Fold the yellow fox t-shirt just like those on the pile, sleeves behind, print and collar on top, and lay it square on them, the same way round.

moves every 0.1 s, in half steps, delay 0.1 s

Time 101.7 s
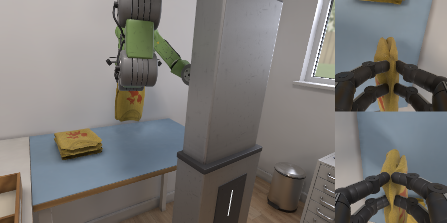C516 R466548536481597514558523422000t518491643i518508642m482509643r482491643e531526486 L443548518492597522440477577003t518510644i518491643m482491643r482510644e467529442

B503558512
B503553511
B503548510
B503541509
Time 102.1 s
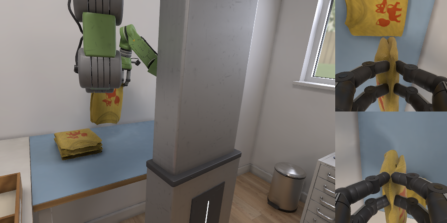C516 R440548518481597513561523424000t518491643i518508642m482509643r482491643e507526472 L418548500491597522437477574003t518510644i518491643m482491643r482510644e445529425

B502534507
B502526506
B502518504
B501509502
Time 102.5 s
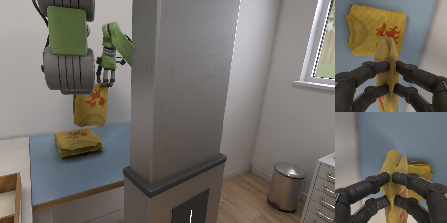C516 R425548508480597513562523425000t518492643i518508642m482509643r482491643e493526463 L403548489491597522435477573003t518510644i518491643m482491643r482510644e432529415

hold
hold
hold
hold
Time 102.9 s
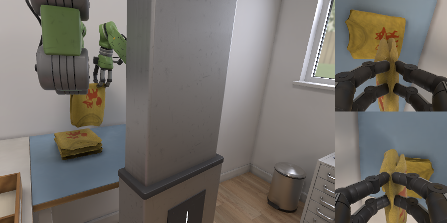C516 R423548507480597513563523425000t518492643i518508642m482509643r482491643e491526461 L402548488490597522435477573003t518510644i518491643m482491643r482510644e430529413

hold
hold
hold
hold
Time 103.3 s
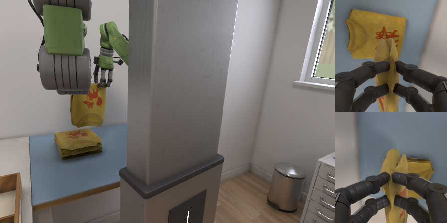C516 R423548507480597513563523425000t518492643i518508642m482509643r482491643e491526461 L402548488490597522435477573003t518510644i518491643m482491643r482510644e430529413

hold
hold
hold
hold
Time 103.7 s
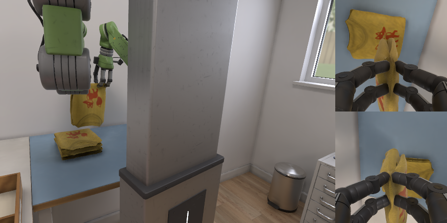C516 R423548507480597513563523425000t518492643i518508642m482509643r482491643e491526461 L402548488490597522435477573003t518510644i518491643m482491643r482510644e430529413

hold
hold
hold
hold
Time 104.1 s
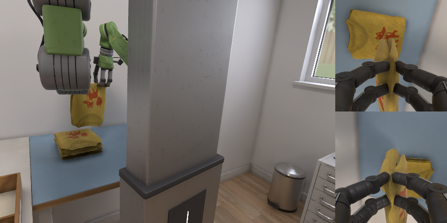C516 R423548507480597513563523425000t518492643i518508642m482509643r482491643e491526461 L402548488490597522435477573003t518510644i518491643m482491643r482510644e430529413

hold
hold
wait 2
R501498496
R503500489 L503500489
